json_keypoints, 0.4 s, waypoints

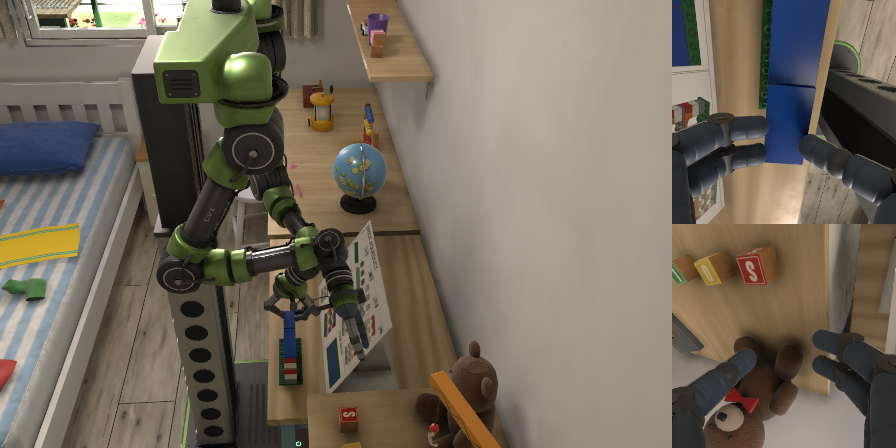R 292 -390 279, 28 -47 -84, 11 88 -46, 45, tips 0 -31 145, 12 31 147, -12 30 146. L 137 -129 116, -4 -1 -100, -100 1 4, 21, tips 0 19 128, 12 -19 130, -12 -19 130. Base. Camera 137 -1271 1305, 8 79 -61, 100 -9 2
{"right": {"points": [258.9, -333.6, 378.9, 288.7, -418.9, 293.5, 295.8, -361.9, 263.6], "thumb": [0.0, -31.3, 145.5], "index": [11.5, 30.7, 146.5], "middle": [-11.5, 30.1, 146.4]}, "left": {"points": [142.2, -128.4, 235.6, 116.8, -129.0, 116.5, 158.1, -129.4, 114.9], "thumb": [0.0, 19.0, 128.0], "index": [11.5, -19.3, 130.4], "middle": [-11.5, -19.4, 130.3]}, "base": [0.0, 0.0, 0.000]}

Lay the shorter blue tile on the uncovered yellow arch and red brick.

{"right": {"points": [259.3, -333.4, 379.1, 289.0, -418.3, 293.4, 296.0, -362.1, 264.0], "thumb": [0.0, -30.9, 145.6], "index": [11.5, 29.3, 146.5], "middle": [-11.5, 30.8, 146.2]}, "left": {"points": [143.1, -128.0, 235.0, 110.3, -129.2, 116.5, 164.3, -129.1, 113.9], "thumb": [0.0, 26.2, 128.9], "index": [11.5, -26.0, 130.4], "middle": [-11.5, -26.0, 130.4]}, "base": [0.3, 0.0, 0.000]}
